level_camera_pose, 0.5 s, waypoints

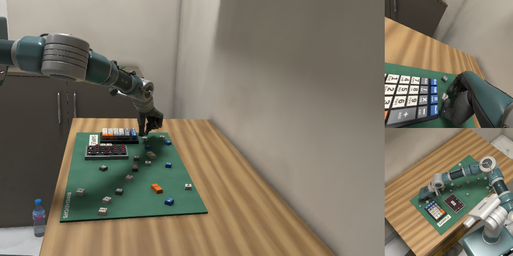R -132 439 1181, -1 100 0, 29 0 96, 8, tips 17 31 106, 18 64 108, 6 44 74, -10 40 66, -21 39 59. Base. Camera 463, 3 32 95, 100 -9 0
R467610545499600500529500596008t500500500i500500500m500500500r500500500l500500500 B500500500

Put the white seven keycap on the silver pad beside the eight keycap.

R467613545499600500530500595008m500500499l501500500
